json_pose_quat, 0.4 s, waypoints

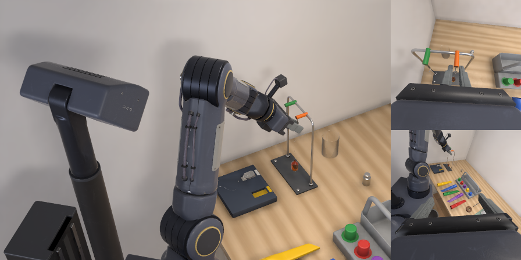R 305 -79 468, 3 85 -52, 94 16 31, 110. L 211 666 217, 55 44 -71, 63 -78 0, 15. Camera 424 -667 1381, -27 71 -65, 96 28 -9
{"right": {"position": [0.305, -0.079, 0.468], "rotation": [0.269, -0.501, -0.714, -0.409], "gripper": 0.110}, "left": {"position": [0.211, 0.666, 0.217], "rotation": [0.126, -0.872, -0.310, -0.359], "gripper": 0.015}}

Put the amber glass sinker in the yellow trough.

{"left": {"position": [0.211, 0.667, 0.217], "rotation": [0.129, -0.871, -0.308, -0.360], "gripper": 0.009}}
